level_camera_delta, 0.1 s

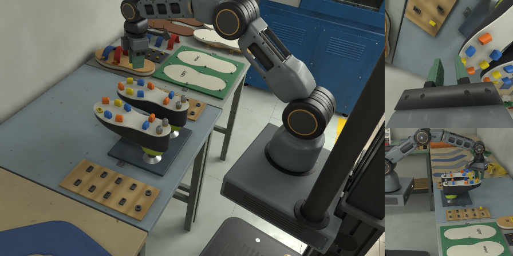R -126 624 1049, 1 100 0, 43 0 -90, 26. Base. Camera 830, 7 65 76, 99 -10 0

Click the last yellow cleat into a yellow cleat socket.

R515530539499469500500 B500500500
